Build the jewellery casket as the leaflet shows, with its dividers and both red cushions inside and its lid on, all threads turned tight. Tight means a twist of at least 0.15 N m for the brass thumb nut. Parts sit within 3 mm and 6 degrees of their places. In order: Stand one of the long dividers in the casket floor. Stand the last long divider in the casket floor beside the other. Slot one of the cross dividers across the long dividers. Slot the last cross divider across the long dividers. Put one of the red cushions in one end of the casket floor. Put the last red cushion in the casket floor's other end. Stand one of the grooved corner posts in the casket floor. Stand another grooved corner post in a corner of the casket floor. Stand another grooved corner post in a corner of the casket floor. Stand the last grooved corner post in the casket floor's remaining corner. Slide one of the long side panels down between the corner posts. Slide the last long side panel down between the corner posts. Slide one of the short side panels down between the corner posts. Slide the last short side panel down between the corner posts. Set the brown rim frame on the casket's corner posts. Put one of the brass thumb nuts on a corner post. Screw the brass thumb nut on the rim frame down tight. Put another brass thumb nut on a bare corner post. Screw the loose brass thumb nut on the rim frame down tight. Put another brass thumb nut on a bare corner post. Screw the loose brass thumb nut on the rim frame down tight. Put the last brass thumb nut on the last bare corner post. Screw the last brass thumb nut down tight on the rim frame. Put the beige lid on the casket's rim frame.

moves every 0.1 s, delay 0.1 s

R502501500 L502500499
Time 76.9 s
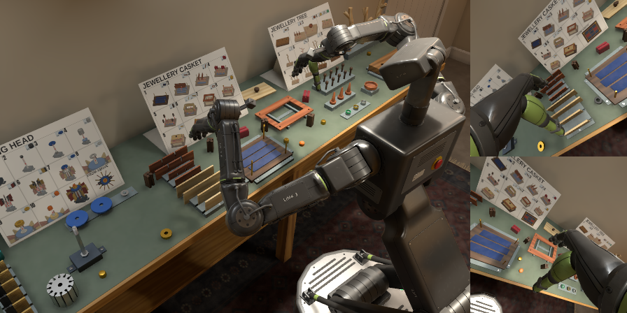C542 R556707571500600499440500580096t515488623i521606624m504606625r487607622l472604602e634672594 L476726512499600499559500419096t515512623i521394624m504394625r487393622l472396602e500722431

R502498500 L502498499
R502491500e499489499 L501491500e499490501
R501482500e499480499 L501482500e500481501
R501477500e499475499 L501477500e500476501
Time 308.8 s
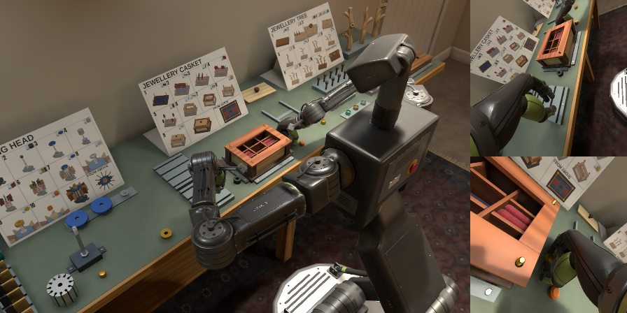C542 R545786583500600500433500574009t517528606i518561607m506543572r490540564l479539558e627708593 L480754491500600500486500401013t515467624i523439625m506439626r491460566l479461559e483699394

R501491500t500506498i501491497m500500497r500500497e500490501
R501480500m500500497r500500497l500500498
R501467499t501506497i502490495m500500497r500500497l500500498
R501458499t500505497i502491495m500500497l500500498
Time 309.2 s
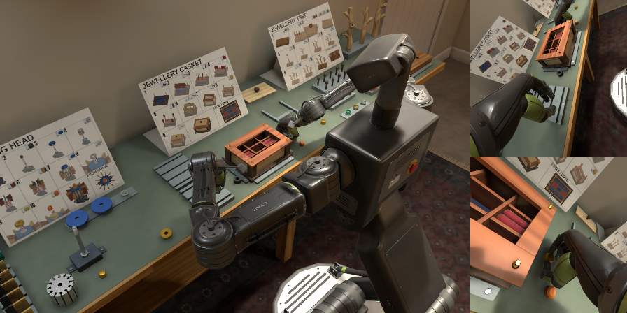C542 R545780583500600500433500575007t518530606i518561609m506543568r490540560l479539555e629703593 L480754491500600500486500401013t515467624i523439625m506439626r491460566l479461559e483699394

R501452500t500504498i502491496m500500497r500501497l500501498e507471501 Le500500499
R501452500t499503498m500500497l500501498
R500458499500495500500i501492496m500501498
R499468500500490500500t499502498m500501498r500501499l500501499
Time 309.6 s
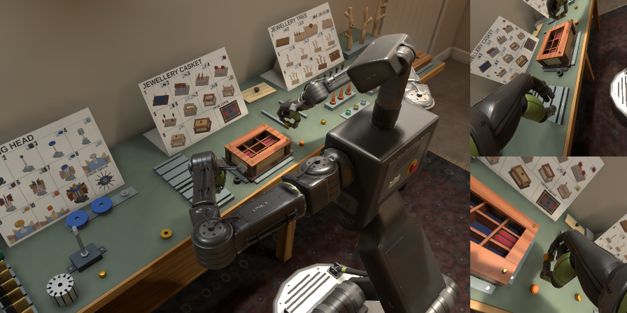C542 R545760583500600500433500574007t518530607i518561609m506543564r490541557l478540552e633692593 L480754491500600500486500401013t515467624i523439625m506439626r491460566l479461559e483699394

R495480501500486500500i501493496m500501499l500501499
R491489501500484500500t499501498r500502499
R488495501500482500500
R487499501500482500500e499495500
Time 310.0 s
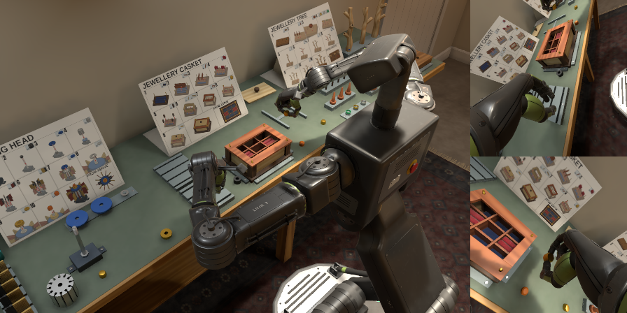C542 R542752584500600500418500557008t518530606i518561608m506545563r490542556l478541551e635689593 L480754491500600500486500401013t515467624i523439625m506439626r491460566l479461559e483699394

R487501500500482500500t499504499i502492496e496495500
R487500500500482501500t499505498i502491495e496497500
R487500501500482501500e494497500
R487500501500482501500
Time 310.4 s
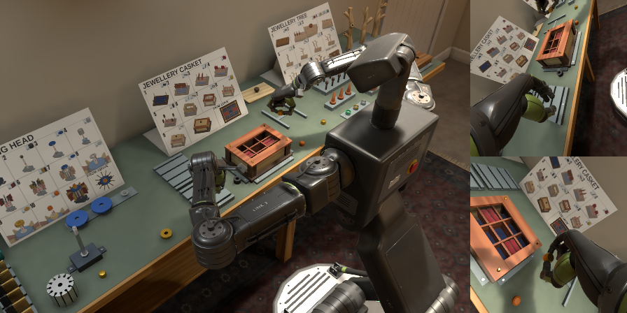C542 R536751584500600500406500533008t518530607i519561608m506545563r490543556l478541551e632688593 L480754491500600500486500401013t515467624i523439625m506439626r491460566l479461559e483699394

R486501501500482500500t499503498i501491496
R487501501500482500500
R487500500500482501500i501492496
R487500501501482501500t499502498
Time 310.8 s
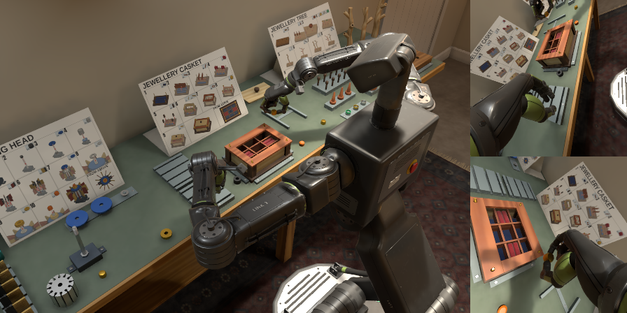C542 R529752584500600499400500506008t518530607i518561609m506545563r490543556l478541551e627689593 L480754491500600500486500401013t515467624i523439625m506439626r491460566l479461559e483699394

R487502501501482501500
R488504501500482500500t499501499i501493496
R491508500500482500500
R494511500500482501500
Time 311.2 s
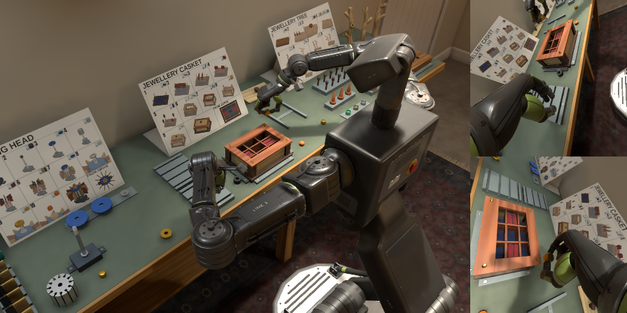C542 R523752584500600499402500480008t518530607i518561608m506545563r490543556l478541551e621694593 L480754491500600500486500401013t515467624i523439625m506439626r491460566l479461559e483699394

R498513501501484501500
R500512500501487500500t499503498i502492496e492509499
R501510500500491500500e494506499
R502509500500494500500e497505499
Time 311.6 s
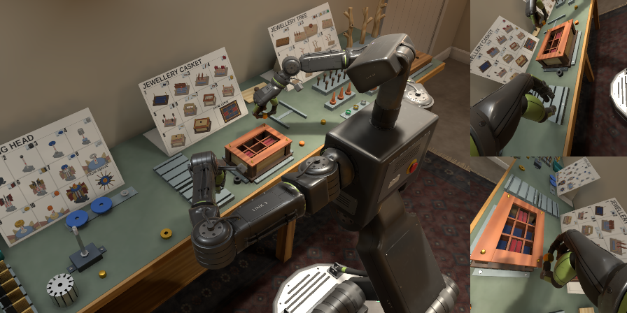C542 R522757584500600499409500459008t518530607i518561608m506545563r490543556l478541551e617699593 L480754491500600500486500401013t515467624i523439625m506439626r491460566l479461559e483699394

R501506500e498502500 Le500500500
R501503500
hold
hold
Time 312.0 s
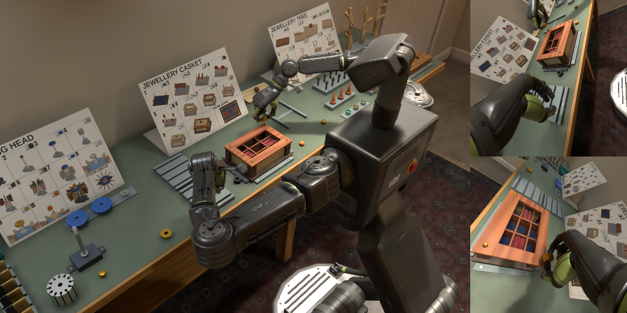C542 R522759584500600499411500455008t518530607i519561608m506545563r490543556l478541551e617700593 L480754491500600500486500401013t515467624i523439625m506439626r491460566l479461559e483699394

hold
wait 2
Rt499501499
hold
hold
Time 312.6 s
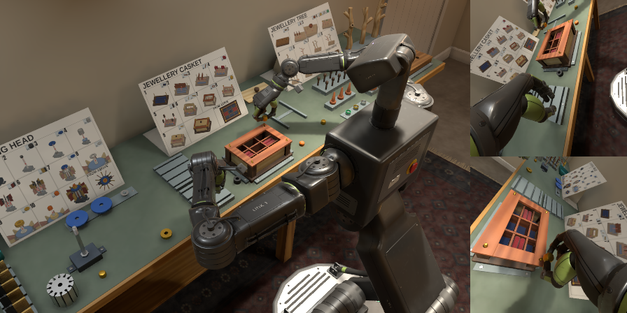C542 R522759584500600499411499455008t517530607i519561608m506545563r490543556l478541551e617700593 L480754491500600500486500401013t515467624i523439625m506439626r491460566l479461559e483699394

R501501499501500501500t499502499
R500502498503500504500
R500504497504500504500
R501506498
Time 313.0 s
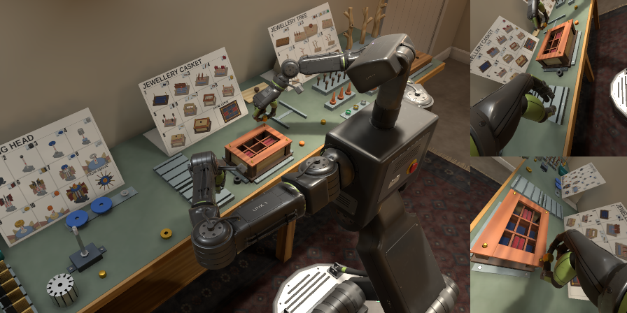C542 R522760584496600503411498455008t517529607i519561608m506545563r490543556l478541551e618700593 L480754491500600500486500401013t515467624i523439625m506439626r491460566l479461559e483699394

R501506500
R501506500500500501500
R501506500
R502506500
